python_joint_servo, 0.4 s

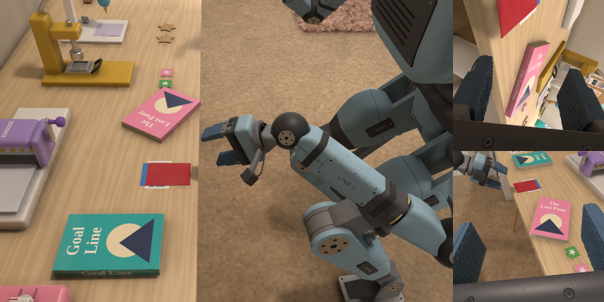R joints 17 32 -3 124 -87 67 -45, 505 -219 1056, 31 93 -20, 94 -28 19, 94. L joints -1 21 -19 123 6 -53 106, 539 215 834, 85 -23 -47, 45 -12 88, 64. Torso joints 251. Camera 563 852 1434, -5 -72 -69, -100 4 4
right.servo_j([0.297, 0.558, -0.056, 2.169, -1.524, 1.178, -0.787])
right.gripper.move(0.094)
left.servo_j([-0.020, 0.366, -0.324, 2.152, 0.100, -0.933, 1.851])
left.gripper.move(0.064)
torso.move(0.251)

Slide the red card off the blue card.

right.servo_j([0.299, 0.558, -0.056, 2.169, -1.524, 1.178, -0.784])
left.servo_j([-0.050, 0.345, -0.340, 2.087, -0.056, -0.819, 1.959])
torso.move(0.250)
